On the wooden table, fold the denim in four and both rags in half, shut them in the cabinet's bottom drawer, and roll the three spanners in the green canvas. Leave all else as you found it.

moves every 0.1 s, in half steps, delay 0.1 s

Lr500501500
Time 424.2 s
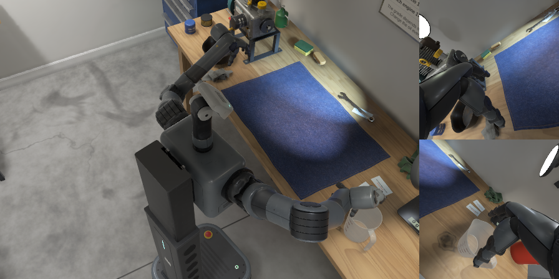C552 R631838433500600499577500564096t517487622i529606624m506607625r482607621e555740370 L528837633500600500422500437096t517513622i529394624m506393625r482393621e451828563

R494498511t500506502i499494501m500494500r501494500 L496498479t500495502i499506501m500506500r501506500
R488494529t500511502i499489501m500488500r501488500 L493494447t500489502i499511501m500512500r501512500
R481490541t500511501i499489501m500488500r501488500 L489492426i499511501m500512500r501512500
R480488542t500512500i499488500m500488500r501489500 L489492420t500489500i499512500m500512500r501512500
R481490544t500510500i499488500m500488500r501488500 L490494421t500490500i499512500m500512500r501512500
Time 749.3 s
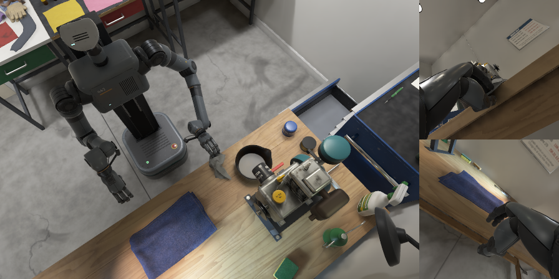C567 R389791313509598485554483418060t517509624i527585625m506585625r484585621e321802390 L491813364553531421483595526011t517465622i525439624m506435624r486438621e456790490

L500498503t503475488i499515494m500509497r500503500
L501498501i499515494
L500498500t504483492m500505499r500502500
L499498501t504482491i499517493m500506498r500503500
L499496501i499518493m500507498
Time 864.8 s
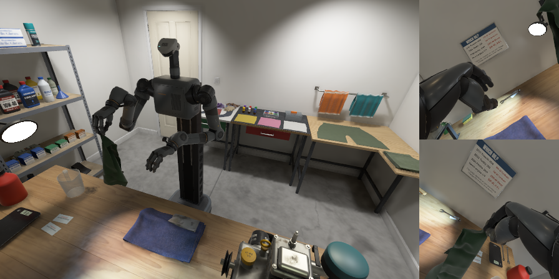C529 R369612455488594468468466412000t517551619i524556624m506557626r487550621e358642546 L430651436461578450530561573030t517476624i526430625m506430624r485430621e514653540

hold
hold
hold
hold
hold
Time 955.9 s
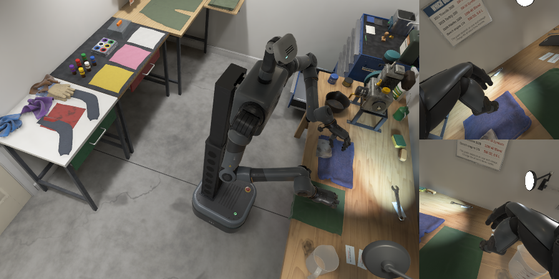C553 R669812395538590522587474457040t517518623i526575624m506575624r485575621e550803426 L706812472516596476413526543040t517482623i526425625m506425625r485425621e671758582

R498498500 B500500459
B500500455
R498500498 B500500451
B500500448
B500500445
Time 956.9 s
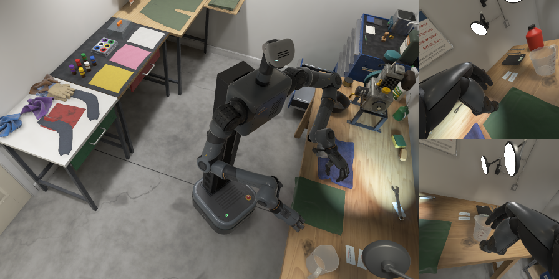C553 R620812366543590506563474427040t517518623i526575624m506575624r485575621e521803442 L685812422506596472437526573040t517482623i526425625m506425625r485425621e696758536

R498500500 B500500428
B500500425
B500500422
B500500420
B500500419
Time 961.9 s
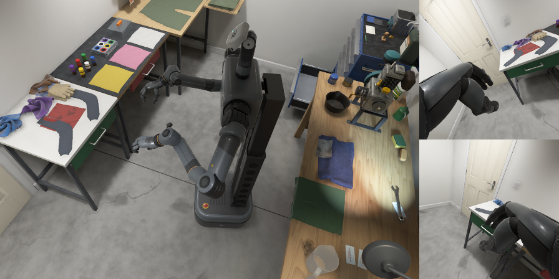C553 R438812547477590462404474496040t517518623i526575624m506575624r485575621e555803577 L441812462474596513596526503040t517482623i526425625m506425625r485425621e525758381

B536500500
B543500500
B549500500
B554500500
B558500500
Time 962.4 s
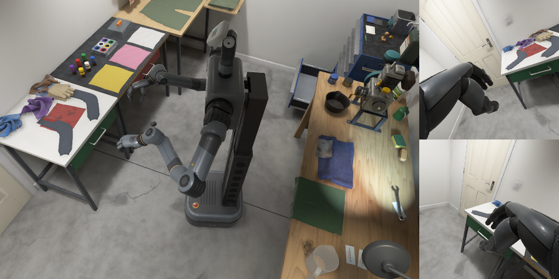C553 R416812548477590462404474496040t517518623i526575624m506575624r485575621e534803578 L420812462474596513597526503040t517482623i526425625m506425625r485425621e504758382

B562500500
B565500499
B568500499
B570500499
B572500499
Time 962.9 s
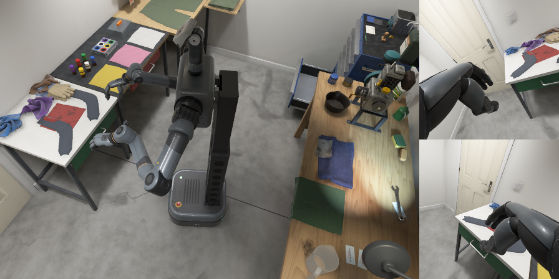C553 R382812549477590462403474496040t517518623i526575624m506575624r485575621e500803578 L385812463474596513597526503040t517482623i526425625m506425625r485425621e470758382

B572500499
B571500500
B571500500
B569500500
L502498500 B568500499
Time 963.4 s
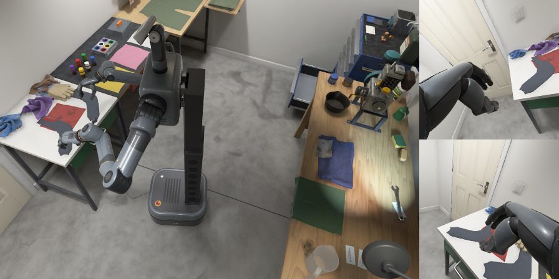C553 R342812550478590462403474497040t517518623i526575624m506575624r485575621e461803579 L345812465474596513597525503040t517482623i526425625m506425625r485425621e430758383

B565500499
B561500499
B556500500
B552500500
B546500500
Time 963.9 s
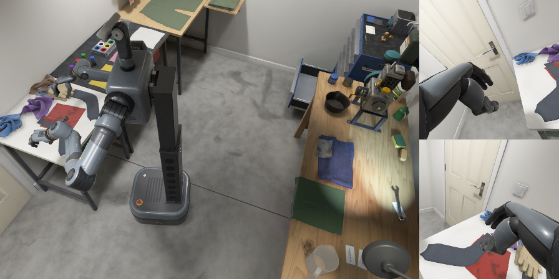C553 R305812551478590463403475497040t517518623i526575624m506575624r485575621e421803580 L307812466475596513597525503040t517482623i526425625m506425625r485425621e390758385

B541500499
B535500499
B528500500
B521500500
B514500500
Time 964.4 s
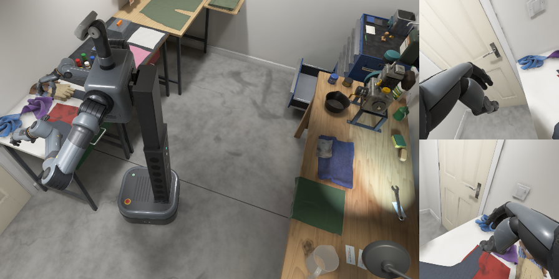C553 R286813552478590463403475497040t517518623i526575624m506575624r485575621e405803581 L289812467475596513597525503040t517482623i526425625m506425625r485425621e374758385

B507500500
B502500495
B500500482
B500500463
R501500504 L499500504 B500500446
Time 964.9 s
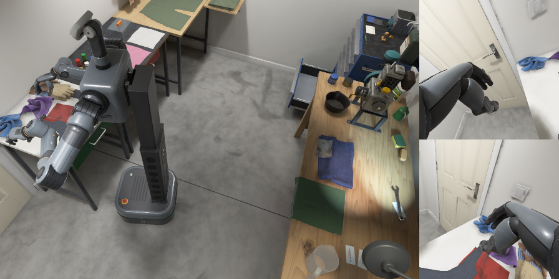C553 R285812556476590464403474500040t517518623i526575624m506575624r485575621e405803582 L285812470475596514597526500040t517482623i526425625m506425625r485425621e364758388

R499502506 B500500437
B500500434
R502500502 B500500436
B500500444
B500500457
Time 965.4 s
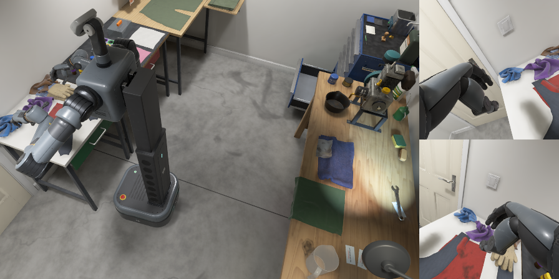C553 R301812586468590470406474522040t517518623i526575624m506575624r485575621e424803582 L280812503479596520594525477040t517482623i526425625m506425625r485425621e338758403

B500500474
R497500496
L499500496
R497498496
hold
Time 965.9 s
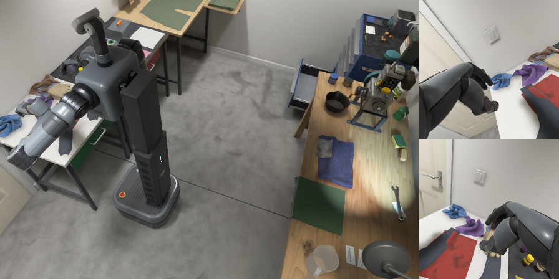C553 R306812593466590472408474529040t517518623i526575624m506575624r485575621e428803582 L281812512480596521592525471040t517482623i526425625m506425625r485425621e334758407

hold
hold
hold
R500504500 L500504500
R500516498e500516500 L500516500e500516500
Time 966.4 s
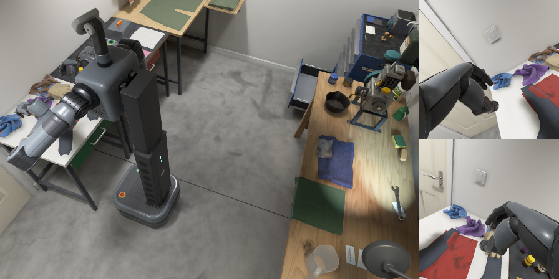C553 R306812593466590472408474528040t517518623i526575624m506575624r485575621e427803582 L281812511480596521592526471040t517482623i526425625m506425625r485425621e334758406

R500530498e500532500 L500530500e500532500
R500542500e500540500 L500542500e500542500
R500550502e502542498 L500550500e502546502
R500552502e502542498 L500552500e502548502
R500544500e500542500 L500544500e500544500
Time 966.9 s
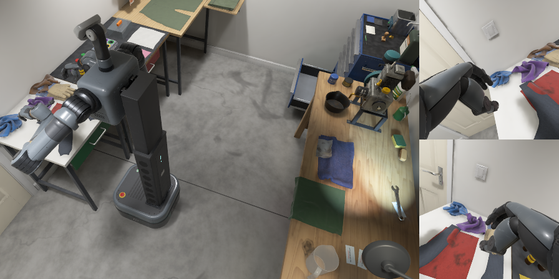C553 R306823593467590472408474528040t517518623i526575624m506575624r485575621e428813581 L281823511480596521592525471040t517482623i526425625m506425625r485425621e335769407

R500538498e500542500 L500538500e500540500
R500536500e500540500 L502538500e500538500
R500538500e500540500 L502538500e500538500
R500540500e500540500 L500540500e500540500
R500540500e500540500 L500540500e500542500
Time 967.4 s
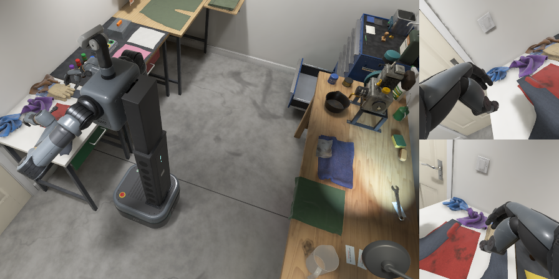C553 R306833593466590472408474528040t517518623i526575624m506575624r485575621e428822581 L281833511480596521592526471040t517482623i526425625m506425625r485425621e334778407

R500538500e500540502 L500538500e500540500
R500538500e500540502 L500538500e498540500
R500532500e498540500 L500532500e498536500
R500522500e496536503 L500522500e498528498
hold
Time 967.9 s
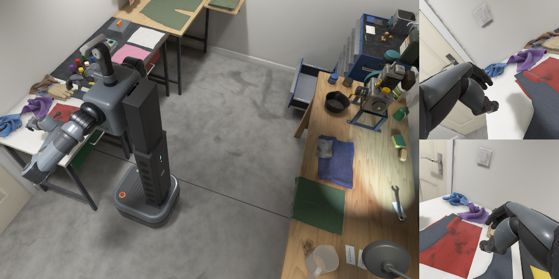C553 R306843593466590472408474528040t517518623i526575624m506575624r485575621e427833581 L281843511480596521592526471040t517482623i526425625m506425625r485425621e334788407

L500502500
R502500500
hold
hold
R504510497506488497500t500497500i500503500m500503500r500503500 L485508524495500495500t500497500i500504500m500504500r500503500
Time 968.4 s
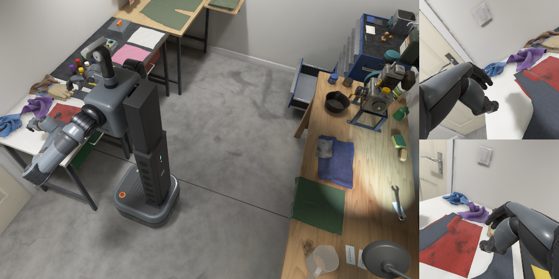C553 R306844593466590472408474528040t517518623i526575624m506575624r485575621e427836582 L281844511480596521592526471040t517482623i526425625m506425625r485425621e334790406

R507520493511478494500 L473514550488498488500t500495500i500505500m500505500r500505500
R509524493513474492500 L467516565486498486500t500499500i500501500m500501500
R509524493513474490500 L467516565486500486500t500492499i500504499m500502499
R511522490513474492500 L471516563488500486500t500499500i500501500m500501500
R510520488513474494500 L470512561488498486500t500496499i500504499m500503499e455506579
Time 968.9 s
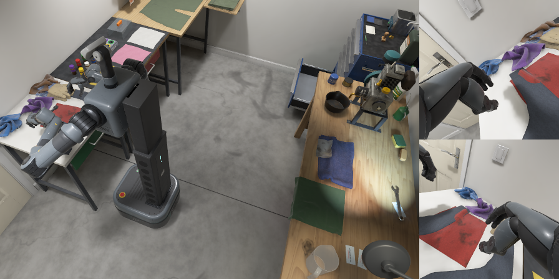C553 R308849591477594475403478509046t517516623i526578624m506578624r485578621e428833589 L274848523490599512594513470033t517478623i526429625m506428625r485429621e324796421

R510520486515474492500 L470514559486498486500t501491498i499507499m500505499
R508522489513474492500 L468514561486500488500t500501500i500499500m500501500
R509522493513474492500 L468516561488500488500m500499501
R511522490513474492500 L468516561488498486500
R510520488513474492500 L470516559488498486500
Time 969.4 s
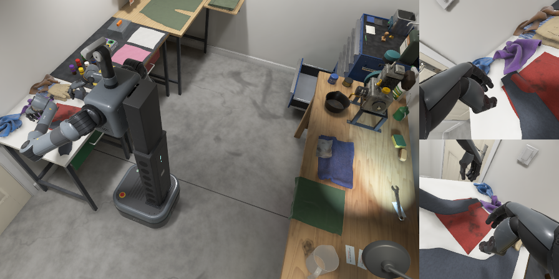C553 R312856588490598485403487480046t517515623i526578624m506578624r485578621e426829599 L266853541505600498595495470028t517475623i526431624m506431625r485430621e313797449

R508522489513474492500 L470518557488500490500
R505536493513472494500 L469536539493500495500
R501550496512470496500 L469558521498500498500
R499556496510470499500 L467570511
R497550496510474499500 L469564508e512510539
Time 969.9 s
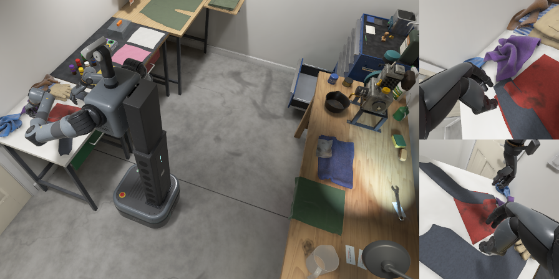C553 R313866587498600495411496454046t517515623i526578624m506578624r485578621e422826604 L258863552512599490595485471030t517476623i526430624m506430625r485430621e313799468

R500532498506484499500 L482540505
L494514501
hold
hold
hold
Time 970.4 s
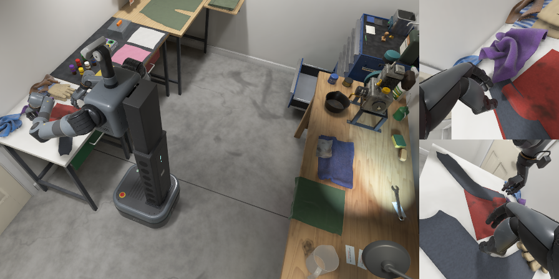C553 R313872586499600499416498445046t517515623i526578624m506578624r485578621e421825605 L254870553512599491595486471030t517476623i526430624m506430625r485430621e314799471

hold
L498500498
hold
hold
L500500500
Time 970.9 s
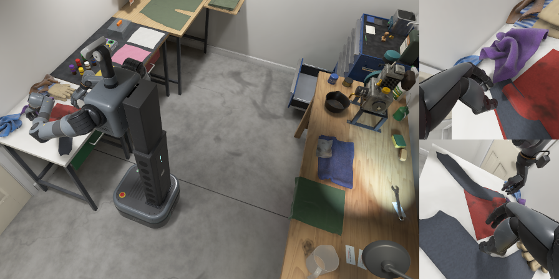C553 R313872586499600499416498445046t517515623i526578624m506578624r485578621e421825605 L254870552512599491595486471030t517476623i526430624m506430625r485430621e314799471

hold
R498500500500502500500t500497500i500503500m500503500r500503500
R488500500500512500500t500492500i501508500m500508500r499508500 L500502498
R476498501500524500500t500491500i501509500m500509500r499509500 L501502494
R468496501500530500500 L501502492
R468498501500530502500 L499502492
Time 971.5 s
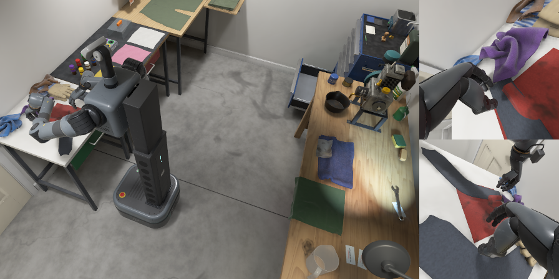C553 R310872587499600499410498456061t517508624i527585624m506586624r484586621e419826603 L254871552512599491595486471030t517476623i526430624m506430625r485430621e314799470

R468498503500530502500 L499502492
R470498502502530500500 L499502492
R470498500502530500500 L499502494
R470498500500530500500 L499502494
R470498500500530502500 L501502494
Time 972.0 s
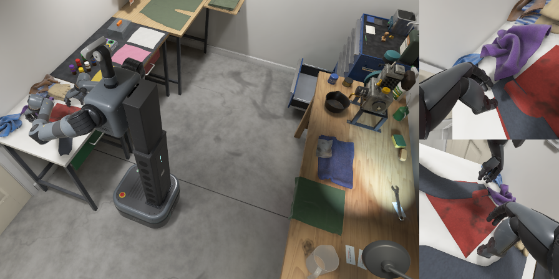C553 R300871587498600499401498486064t517506624i527587624m506587624r484587621e413831594 L254871550512599491595486471030t517476623i526430624m506430625r485430621e314800468

R468500503500530502500 L501504494
R468508501500528500500 L499508496
R466518503502528500500 L500514498
R466526503502526500500 L500516500
R468524503500522500500 L500514500
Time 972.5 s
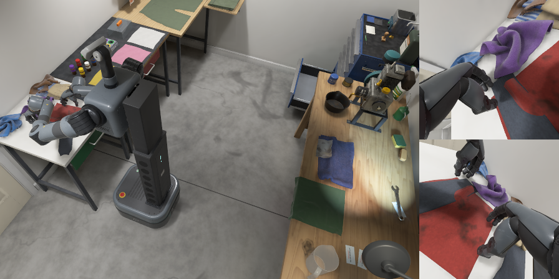C553 R291874588498600500401498513064t517506624i527587624m506587624r484587621e405833585 L254874549512599491595486471030t517476623i526430624m506430625r485430621e314801468

R482514501500514500500 L500508500
hold
hold
R502500500
hold
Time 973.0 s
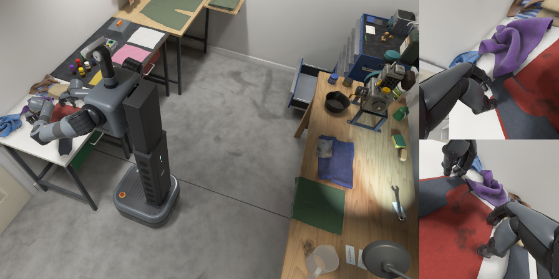C553 R289876588498600500402498519064t517506624i527587624m506587624r484587621e402834583 L254875549512599491595486471030t517476623i526430624m506430625r485430621e315801469

hold
L500502500
hold
L502504500
hold
L500504500
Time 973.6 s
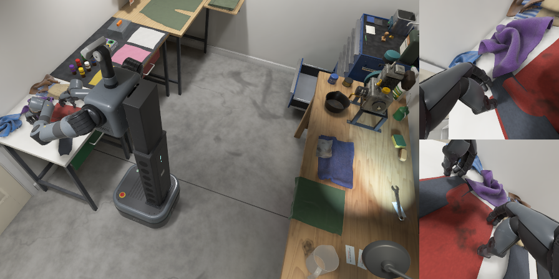C553 R289876588498600500402498519064t517506624i527587624m506587624r484587621e402834583 L254876549512599491595486471030t517476623i526430624m506430625r485430621e315801469

L500504500
L500504500
L500504500
hold
L500502500
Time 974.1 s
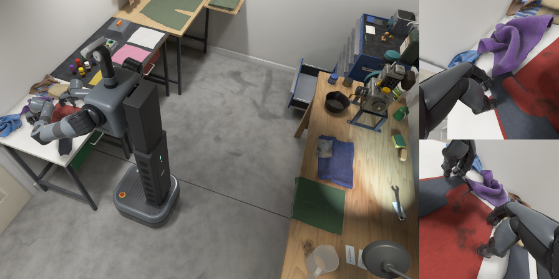C553 R289876588498600500402498519064t517506624i527587624m506587624r484587621e402834583 L254877549512599491595486471030t517476623i526430624m506430625r485430621e315802469

L500504500
hold
L500504500
L500504500
L502504500
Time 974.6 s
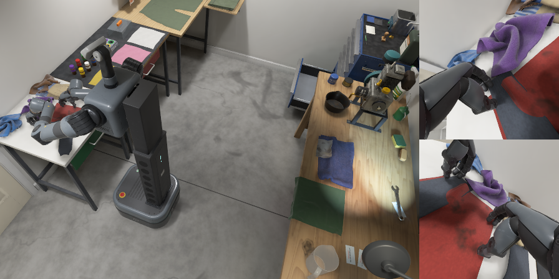C553 R289876588498600500402498519064t517506624i527587624m506587624r484587621e402834583 L254878549512599491595486471030t517476623i526430624m506430625r485430621e315802470

hold
L500504500
L500504500
hold
Li500500501
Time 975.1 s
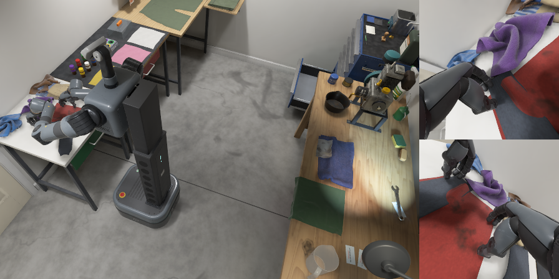C553 R289876588498600500402497519064t517506624i527587624m506587624r484587621e402834583 L254878549511599491595487471030t517476623i526430624m506430625r485430621e316802470

L502504500500500498500
hold
hold
R499506496
R499512494 Li500499500
R497514492500502500500
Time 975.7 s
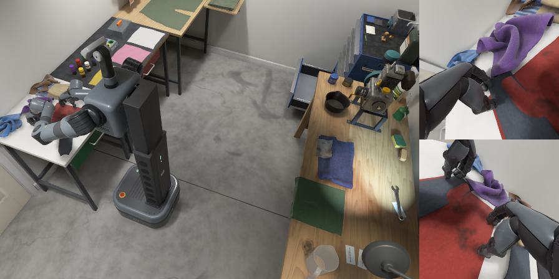C553 R289877587498600500402498519064t517506624i527587624m506587624r484587621e402834583 L254878549512599491595486471030t517477623i526431625m506430625r485430621e316802470

R497512492 L502504498
hold
hold
L500504500
hold
R500502500
